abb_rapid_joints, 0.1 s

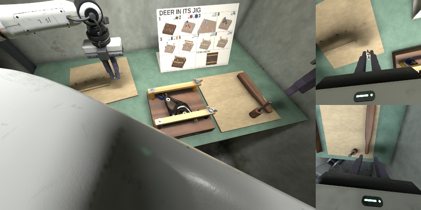R joints 101 24 -117 43 -67 83 -23, 630 -298 163, 0 -1 -100, 61 -79 0, 44. L joints 82 77 -87 110 -94 86 67, 402 395 115, 0 1 -100, 57 -82 0, 16. Torso joints 363. Base. Head 28 59. Camera 130 31 536, 46 24 -86, 46 -89 0
T_ROB_R: MoveAbsJ [100.6,24.4,-116.7,42.5,-67.2,82.8,-23.4], vmax, fine, tool0;
T_ROB_R: g_MoveTo 44.0;
T_ROB_L: MoveAbsJ [82.3,76.8,-87.5,109.5,-93.7,85.9,67.4], vmax, fine, tool0;
T_ROB_L: g_MoveTo 16.0;
Set_torso [363.2];
Set_base [0.0,0.0,0.0];
Set_head [27.7,59.0];

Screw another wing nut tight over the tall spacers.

T_ROB_R: MoveAbsJ [100.6,24.4,-116.7,42.4,-67.1,82.8,-23.5], vmax, fine, tool0;
T_ROB_L: MoveAbsJ [82.9,70.5,-85.6,114.5,-92.9,89.2,77.1], vmax, fine, tool0;
T_ROB_L: g_MoveTo 0.0;
